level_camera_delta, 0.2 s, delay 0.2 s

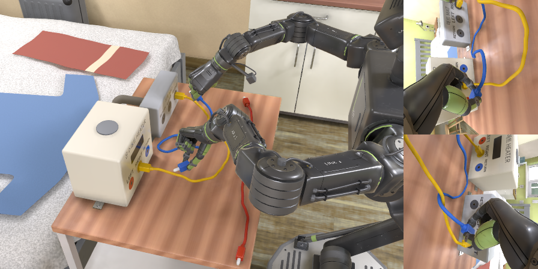R -8 860 1165, -27 86 44, -72 13 -69, 5, tips 14 33 124, 16 61 125, 6 45 63, -11 42 56, -22 42 51. L -40 858 851, -45 84 -30, 39 -12 -91, 6, tips 21 -32 124, 21 -61 125, 6 -45 63, -10 -43 55, -22 -42 50. Base. Camera 1809, 0 66 75, 100 0 0

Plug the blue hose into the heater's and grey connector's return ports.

R481507472495471504495t506523492i504478491m500500500r500500500l500500500 L479505537506533502494t502477491i499523490m500500500r500501500l500500500 B500500500
